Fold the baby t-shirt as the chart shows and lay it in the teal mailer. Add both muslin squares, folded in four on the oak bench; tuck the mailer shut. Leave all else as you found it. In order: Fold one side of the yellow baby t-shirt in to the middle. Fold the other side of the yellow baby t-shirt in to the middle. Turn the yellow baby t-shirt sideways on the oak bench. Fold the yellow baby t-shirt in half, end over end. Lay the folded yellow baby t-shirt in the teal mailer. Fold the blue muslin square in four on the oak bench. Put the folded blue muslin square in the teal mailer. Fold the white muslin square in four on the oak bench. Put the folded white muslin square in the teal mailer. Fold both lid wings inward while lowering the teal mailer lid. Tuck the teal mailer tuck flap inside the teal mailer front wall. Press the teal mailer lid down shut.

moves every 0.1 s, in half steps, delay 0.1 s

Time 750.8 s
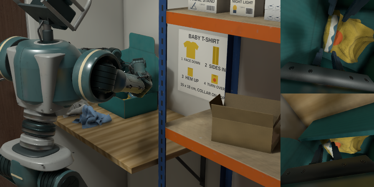C518 R501665759508586550416532457032e496619656 L487665779533593513425535444032e405606732

L502498502500500498500
hold
R500498500
hold
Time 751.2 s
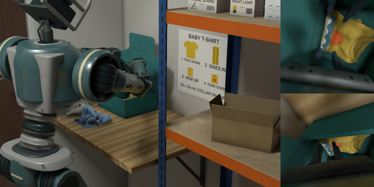C518 R501665759508586550416532457032e496618656 L487665780534593514425535444032e405606732

hold
R498492498 L498502491502500502478
R497480493500500502500 L493504484501500506500
R496470489499498504500 L489508482498500508500
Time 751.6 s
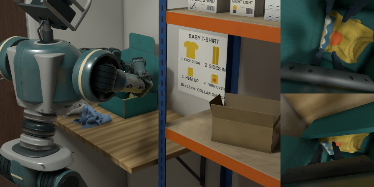C518 R501663758507586550416532457032e498618655 L486665778532594514425534444021e404606733

R494464487499498506500 L491512482498500508500
R497464485495498505500 L494518487498500508500
R499466482493496505500 L497520493499500506500
R502466478493496507500 L498524498499500504500
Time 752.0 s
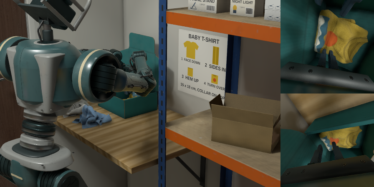C518 R501654754502588547415527454032e501617654 L485669775527595513423529443009e404607732

R505466476491498506500 L498530498499500504500
R505466476491496504500 L499534496499500504500
R507470475491496504500e511494496 L498534498499500504500
R508476477493498503500 L498530500
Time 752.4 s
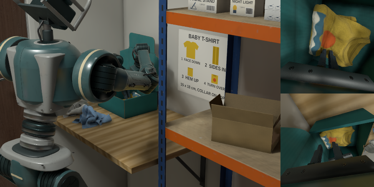C518 R502648749498591542416521451032e505614653 L484676775524596513422527443009e407610730

R505482483495498503500 L500524500498500502500
R504490491 L500512500500500502497
hold
L500502500500500500500
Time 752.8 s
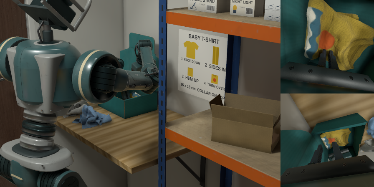C518 R503645747497592540416519450032e506614652 L485679774523597512422526443002e409611729

L500500502500500500507
L500500500
hold
L500502500500500500497
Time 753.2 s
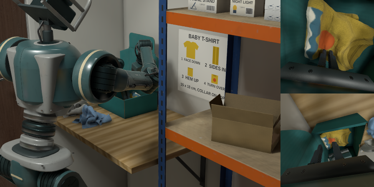C518 R503645747497592540416519450032e506614652 L485679774523597512422526443009e409611729

hold
L500500500500500500506
hold
hold
